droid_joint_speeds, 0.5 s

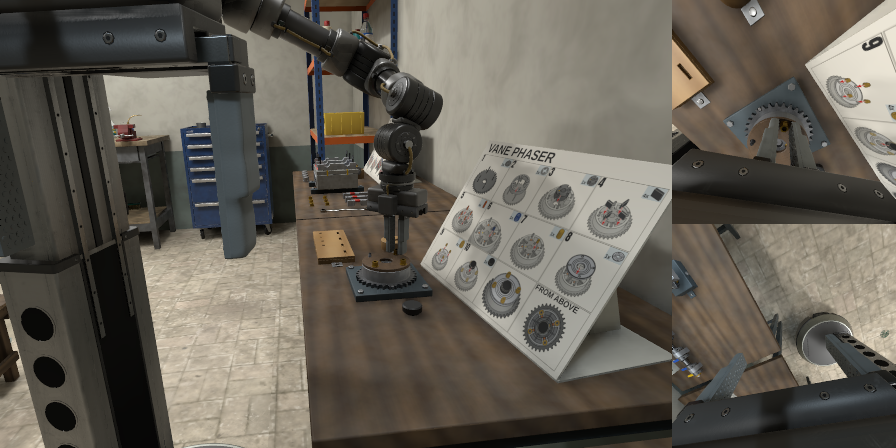R joints 121 73 -133 130 -75 -1 -131, 349 -451 296, 0 0 -100, -100 -9 0, 110. L joints 62 27 -95 91 -72 -25 34, 452 194 67, 0 0 -100, 89 -46 0, 16. Torso joints 888. Base. Camera 493 -627 352, -19 94 -27, 98 19 -3

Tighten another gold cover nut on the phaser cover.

[0.00, 0.00, 0.00, 0.00, 0.00, 0.00, 0.00, 0.00, -0.01, 0.00, 0.03, 0.00, -0.02, -0.01, 2.18, 0.85, -0.001, 0.000, 0.000, 0.000]
